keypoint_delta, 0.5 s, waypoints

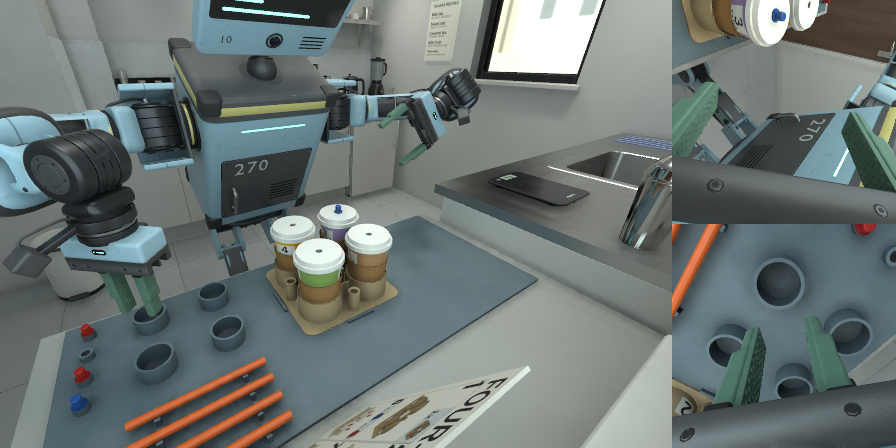R -283 313 327, 1 100 0, -99 1 13, 32. L 140 170 715, -77 54 -35, -54 -84 -10, 97. Base. Camera 446, 0 48 88, 100 -1 0

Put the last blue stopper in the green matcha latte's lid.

R433534435499501499499501500 L500500500502505501497497500 B500500500
